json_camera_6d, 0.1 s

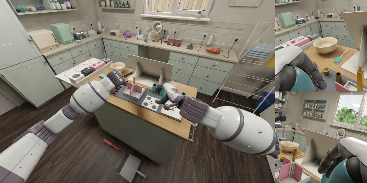R 125 28 624, -37 31 88, 7 -93 36, 50, tips 22 23 153, 30 93 155, 6 94 154. L -110 -67 813, 24 45 86, 52 69 -51, 11, tips 21 -42 153, 30 -74 155, 6 -73 154. Base. Head 0 43. Camera 648, 0 -73 -68
{"right": {"position": [0.125, 0.028, 0.624], "rotation": [-0.927, -0.196, -0.319, 0.071, -0.929, 0.363], "gripper": 0.050, "thumb": [0.022, 0.023, 0.153], "index": [0.030, 0.093, 0.155], "middle": [0.006, 0.094, 0.154]}, "left": {"position": [-0.110, -0.067, 0.813], "rotation": [0.816, -0.574, 0.066, 0.523, 0.686, -0.505], "gripper": 0.011, "thumb": [0.021, -0.042, 0.153], "index": [0.030, -0.074, 0.155], "middle": [0.006, -0.073, 0.154]}, "base": [0.000, 0.000, 0.000], "head": [0.003, 0.750]}

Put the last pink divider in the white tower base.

{"right": {"position": [0.125, 0.028, 0.624], "rotation": [-0.927, -0.196, -0.319, 0.071, -0.929, 0.364], "gripper": 0.051, "thumb": [0.022, 0.022, 0.153], "index": [0.030, 0.093, 0.154], "middle": [0.006, 0.093, 0.154]}, "left": {"position": [-0.128, -0.070, 0.814], "rotation": [0.894, -0.448, 0.016, 0.377, 0.733, -0.566], "gripper": 0.011, "thumb": [0.022, -0.043, 0.153], "index": [0.030, -0.074, 0.155], "middle": [0.006, -0.073, 0.154]}, "base": [0.000, 0.000, 0.000], "head": [0.003, 0.750]}
